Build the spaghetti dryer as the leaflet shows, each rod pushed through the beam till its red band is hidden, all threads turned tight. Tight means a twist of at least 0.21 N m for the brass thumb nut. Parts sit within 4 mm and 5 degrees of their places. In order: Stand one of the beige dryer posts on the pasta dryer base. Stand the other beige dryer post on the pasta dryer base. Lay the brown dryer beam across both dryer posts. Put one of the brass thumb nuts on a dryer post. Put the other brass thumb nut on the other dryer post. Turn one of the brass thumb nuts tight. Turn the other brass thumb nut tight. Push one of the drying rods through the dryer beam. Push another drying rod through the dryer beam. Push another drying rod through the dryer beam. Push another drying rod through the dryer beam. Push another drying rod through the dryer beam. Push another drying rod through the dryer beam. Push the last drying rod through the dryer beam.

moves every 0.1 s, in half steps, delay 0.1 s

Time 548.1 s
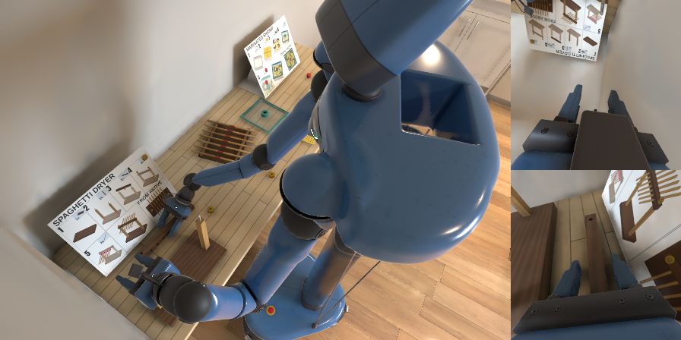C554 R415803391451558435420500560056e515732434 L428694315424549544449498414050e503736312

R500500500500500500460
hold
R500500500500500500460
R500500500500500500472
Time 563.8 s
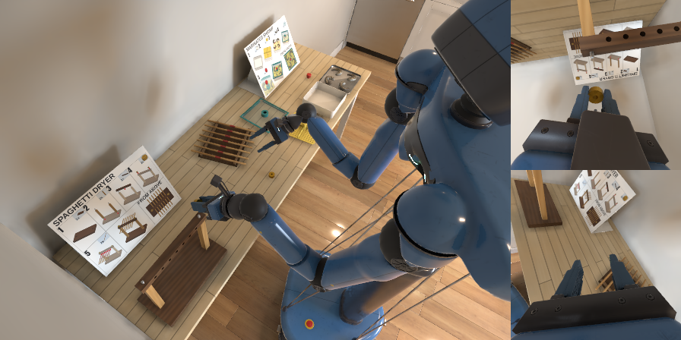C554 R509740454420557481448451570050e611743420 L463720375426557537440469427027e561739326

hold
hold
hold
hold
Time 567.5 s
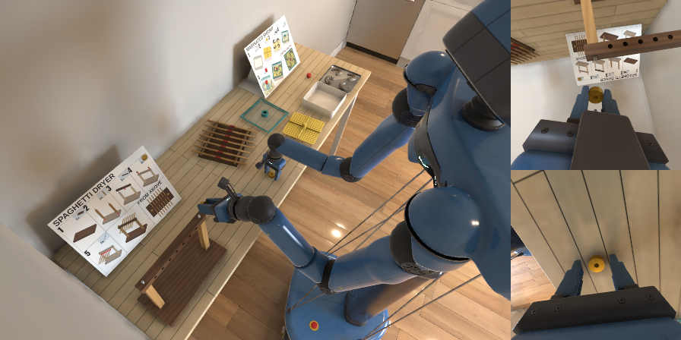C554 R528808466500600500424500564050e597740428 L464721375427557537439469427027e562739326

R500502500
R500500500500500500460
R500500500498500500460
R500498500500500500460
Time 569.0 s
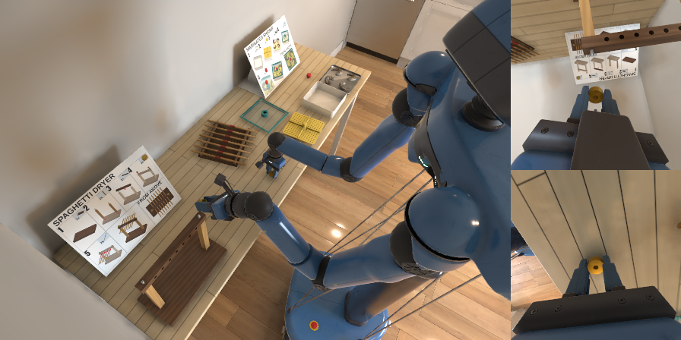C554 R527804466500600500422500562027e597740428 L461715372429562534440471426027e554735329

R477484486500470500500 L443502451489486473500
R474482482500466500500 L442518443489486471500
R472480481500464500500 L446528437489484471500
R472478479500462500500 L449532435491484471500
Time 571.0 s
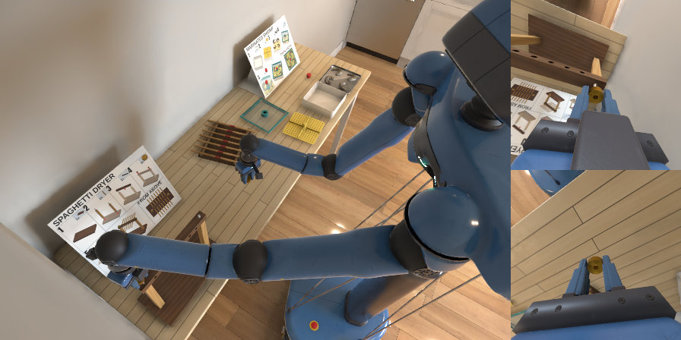C554 R497782441498600501426499432027e577734425 L423734321500600500459500409027e502686317

R475472472500462502500
R477474472500464502500
R475474472502464502500
R475472472502462502500
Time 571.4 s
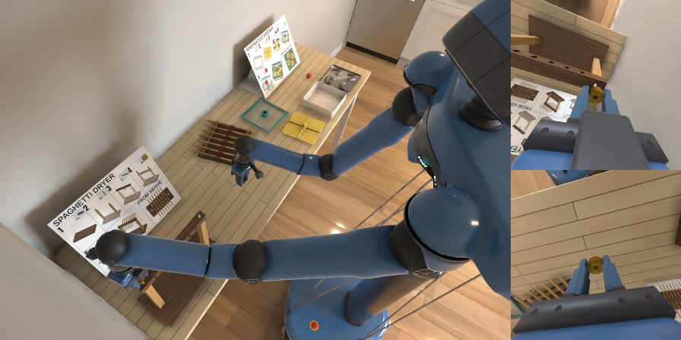C554 R492776435496600501449499414027e572732424 L423734321500600500459500409027e502686318

R477472470502462502500
R475472470500464504500
R475472472502464504500
R475470472502464502500
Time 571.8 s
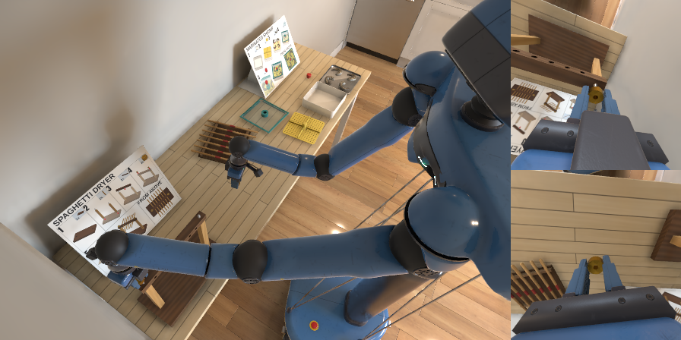C554 R485769428493600501479500402027e568730422 L423734321500600500459500409027e502686318

R477470470502462502500
R477470470502462504500
R477472470502464504500
R477470472502464504500
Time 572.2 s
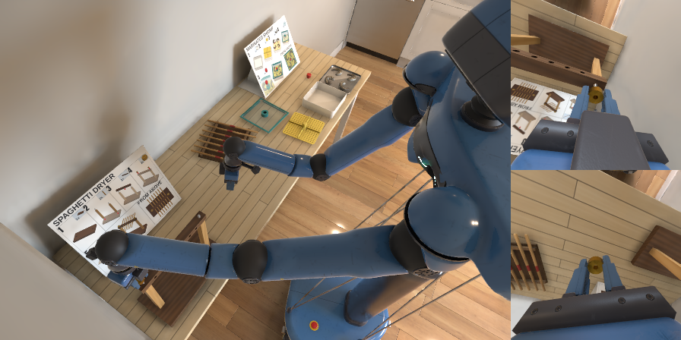C554 R481763422491600501504501400027e563727419 L422734321500600500459500409027e502686318

R479470472502462504500
R479470472502462502500
R477470472502464502500
R479472472504464504500
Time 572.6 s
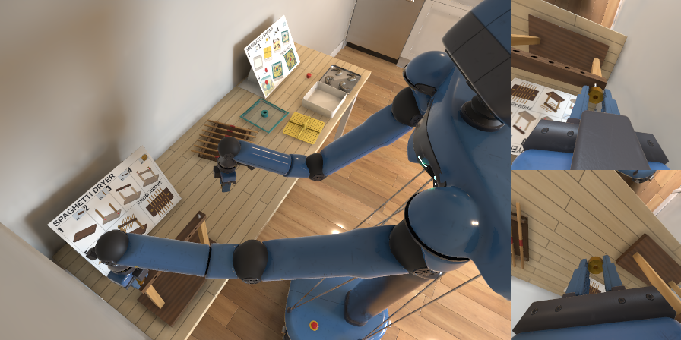C554 R475756415489599500536504407027e558723417 L423734321500600500459500409027e502686318

R479472472504464504500
R481472474504464504500
R481470474502462504500
R481472474502462502500
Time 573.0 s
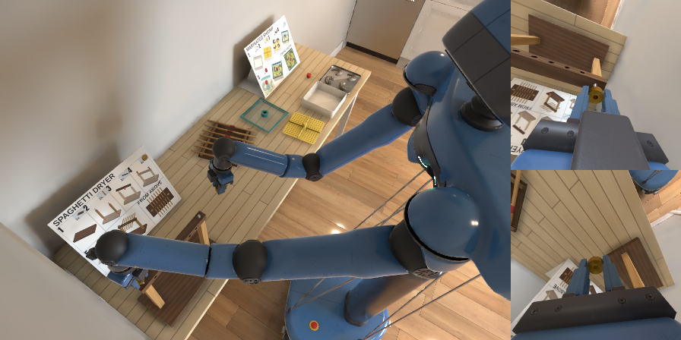C554 R471751409486599500558508419027e554720414 L423734321500600500459500409027e502686318

R481472474504464502500
R483476473504464504500
R486476475504464504500
R486476475504464502500
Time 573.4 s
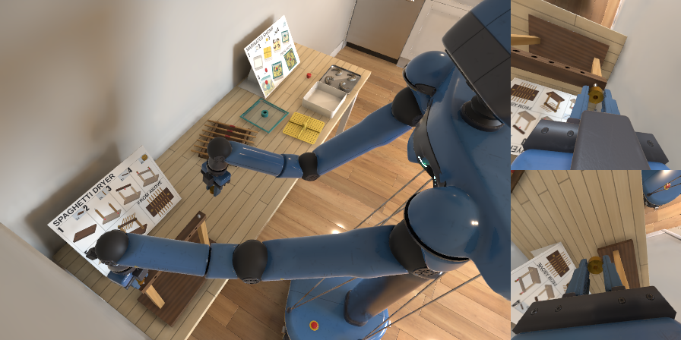C554 R467746404485599499578511438027e550716412 L422734321500600500459500409027e502686318

R486476475504462502500
R488478477506462501500
R488478477506464501500
R490480479504464502500
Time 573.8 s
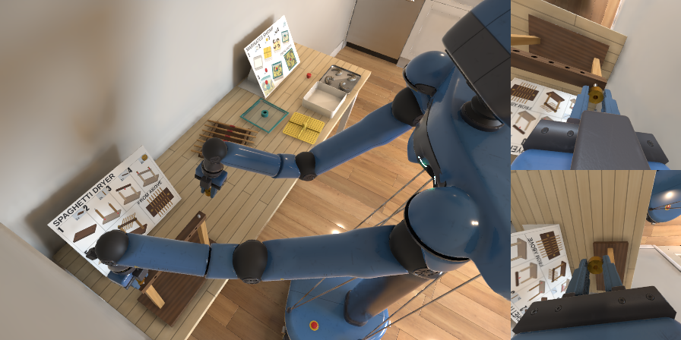C554 R464741398485599498592514464027e547712409 L423734321500600500459500409027e502686318

R490480479504462500500
R490482479506462499500
R490484479506464499500
R492486481504464500500
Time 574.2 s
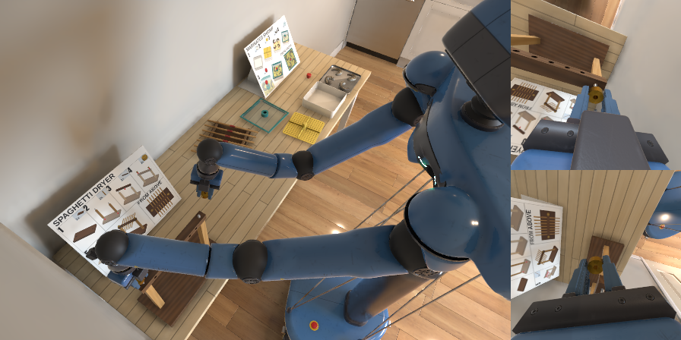C554 R461737394486599498599514492027e544708407 L423734321500600500459500409027e502686318

R494484480504464500500
R494486480504464500500
R494486480506462499500
R494488482506462499500
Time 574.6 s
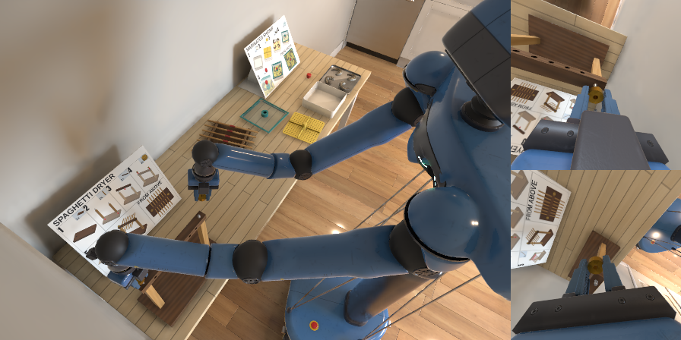C554 R460734389487599498596513525027e541704404 L423734321500600500459500409027e502686318

R496488482504464500500
R496488482504464498500
R496490482504464498500
R496492484504464498500
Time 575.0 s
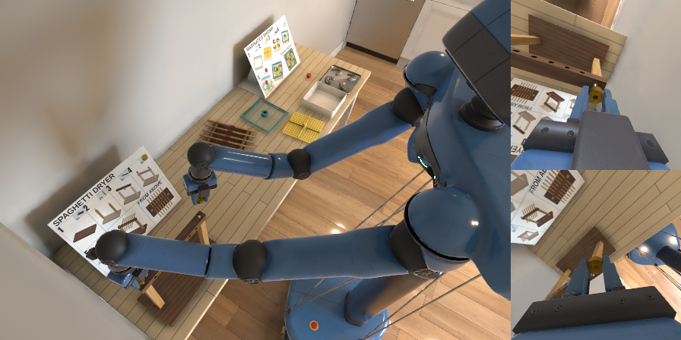C554 R459732386489599498587511548027e539700402 L423734321500600500459500409027e502686318

R498490484504462498500
R498492484504462498500
R498492484504464498500
R501492486504464498500
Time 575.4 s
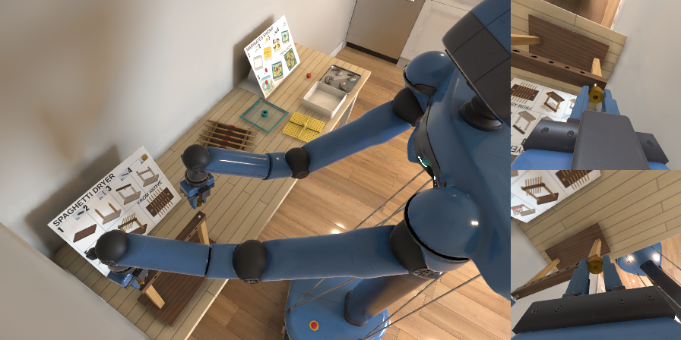C554 R458731382492600498570507571027e537696400 L423734321500600500459500409027e502686318

R501494486504464498500
R501496486504464496500
R501496486504462496500
R501496486502462498500
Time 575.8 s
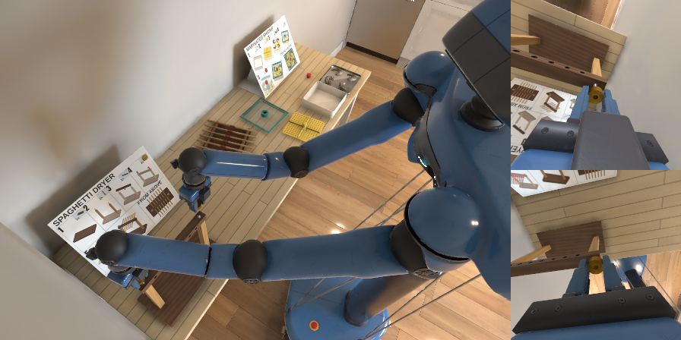C554 R458730378495600499544503590027e535693398 L422734321500600500459500409027e502686318

R503498486502464496500
R505500487502464496500
R503502490502466496500
R503506490502470496500
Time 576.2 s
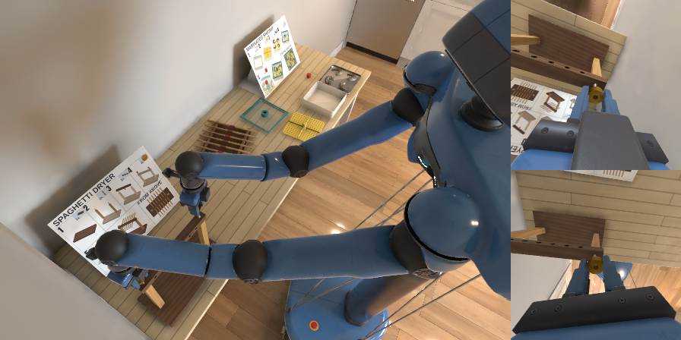C554 R458731376499600499518501598027e534690397 L423734321500600500459500409027e502686318

R503518494502480498500
R502526498500490500500
R502518498
R502506500500500500500
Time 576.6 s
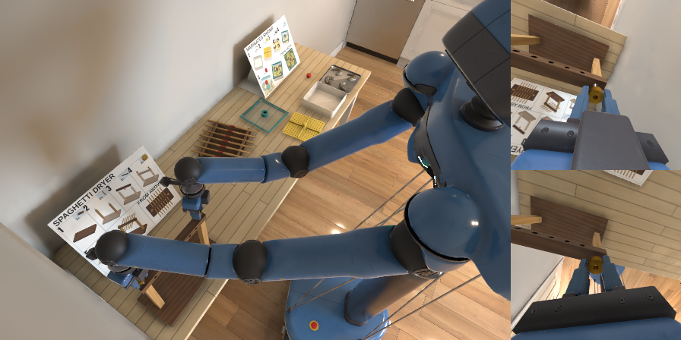C554 R458735375500600500511500599027e535690396 L422734321500600500459500409027e502686318

hold
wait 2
R500498500
hold
L502498500
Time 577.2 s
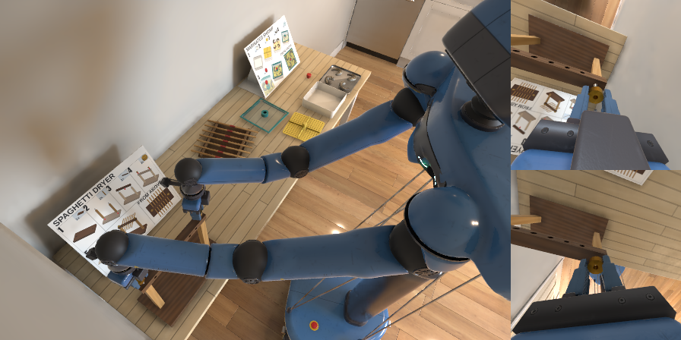C554 R458735375500600500511500599027e534690396 L423734321500600500459500409027e502686318

hold
hold
R502506500 L506508499
R504516500 L508516499502500500500
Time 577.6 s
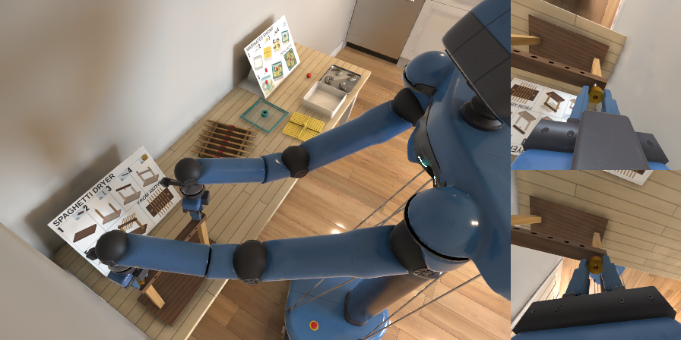C554 R459736375500600500511500599027e535690396 L423736321500600500459500409027e502687317

R504520500 L506520499
R502516500 L502518500
R500510500 L502512500
hold
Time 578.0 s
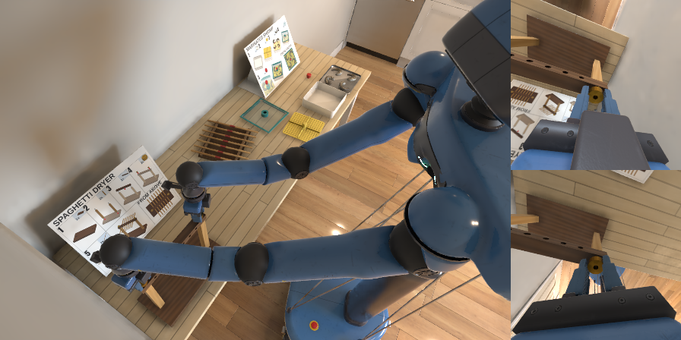C554 R459739375500600500511500599027e535691396 L424739320500600500459500409027e503689317

hold
hold
R500502500500546500500 L498502500500546498500
R500502500500592500500 L500502500500592500500
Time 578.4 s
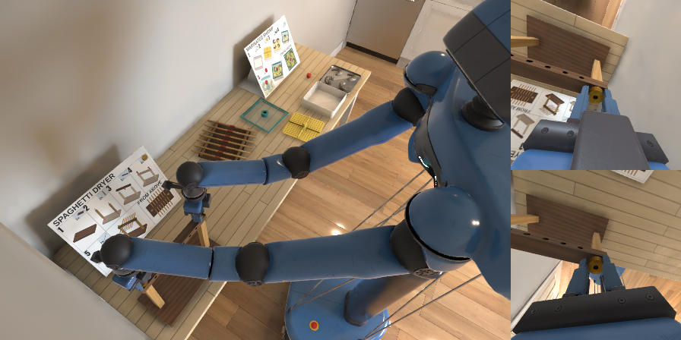C554 R459739375500600500525500597027e535691396 L424739321500600500447500415027e503689317

R500500500500608500500 L500502500500608500500
R500500500500610500500 L500502500500610500500
R500500498500610500500 L500502500500610500500
R500500498500610500500 L500502500500610500500
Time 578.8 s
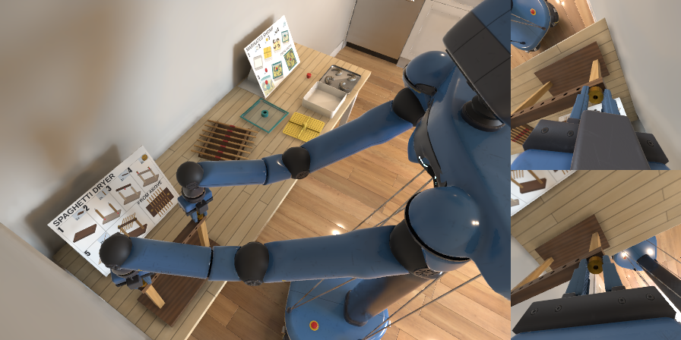C554 R459739375500600500593500537027e535691396 L424739321500600500400500493027e503689317

R500500500500610500500 L500502500500610500500
R500500500500608500500 L500502500500608500500
R500500500500610500500 L500502500500608500500
R500500500500610500500 L500502500500610500500
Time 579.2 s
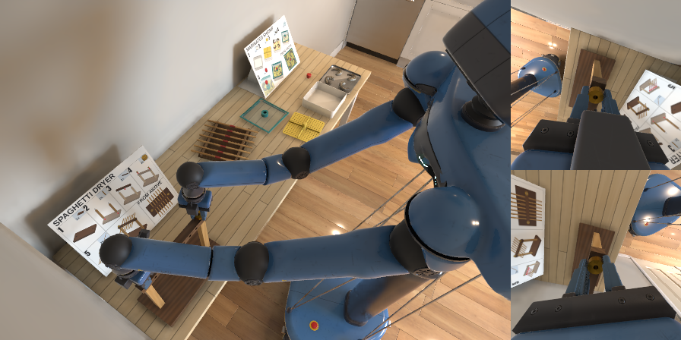C554 R459739375500600500590500456027e535691396 L424739321500600500428500569027e503689317

R500500500500608500500 L500502500500610500500
R500500500500608500500 L500500500500610500500
R500500500500610500500 L500500500500610500500
R500500500500610500500 L500500500500608500500
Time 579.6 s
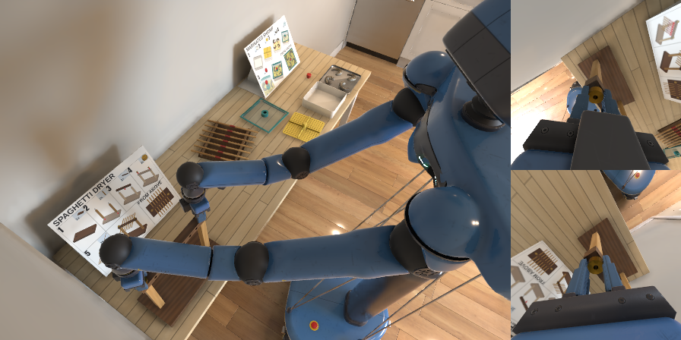C554 R459739375500600500527500404027e535691396 L424739321500600500504500600027e503689317

R500500500500608500500 L500500500500608500500
R500500500500608500500 L500500500500610500500
R500500500500610500500 L500500500500610500500
R500500500500610500500 L500500500502608500500
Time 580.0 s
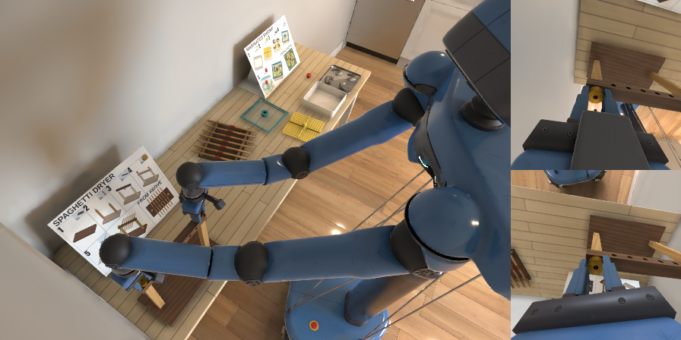C554 R459739375500600500447500415027e535691396 L424739321500600500576500564027e503689317

R500500500500610500500 L500500500502608500500
R500500500500610500500 L500500500500610500500
R500500500500608500500 L502500500500610500500
R502500500500608500500 L502500500502610500500
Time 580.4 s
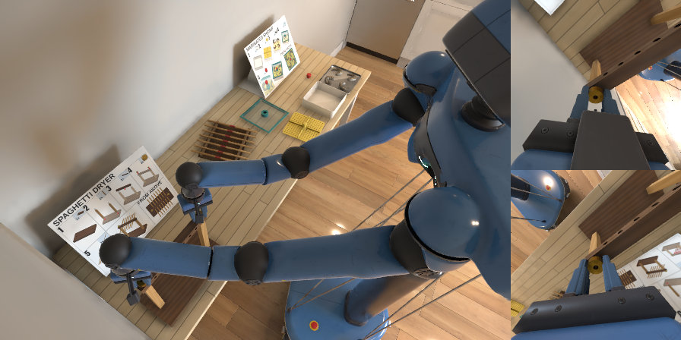C554 R459739375500600500402500482027e535691396 L424739320500600500599500486027e503689317

R502500500500610502500 L500500500500610500500
R500500500500610502500 L500500500500610500500
R500500500500610500500 L502500500500608500500
R500500500500602500512 L500500500500600500512
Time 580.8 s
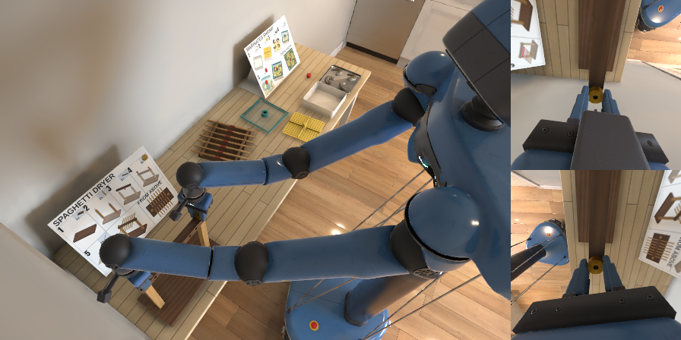C554 R459739375500600500415500553027e535691396 L424739320500600500565500424027e503689317

R500500500500564500500 L500500500500564500500
hold
hold
L500500500500500500500
